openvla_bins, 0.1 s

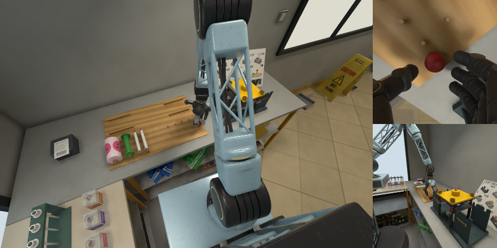R 86 -26 1040, 0 60 80, 39 -74 55, 55, tips 0 -40 176, 30 38 178, 0 38 178, -30 38 178. Base. Head -19 53. Camera 889, 0 -60 -80

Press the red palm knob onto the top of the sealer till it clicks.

127 131 133 128 128 128 93 128 128 128 128 128 128 128 128 128 128 128 128 128 128 128 128 128
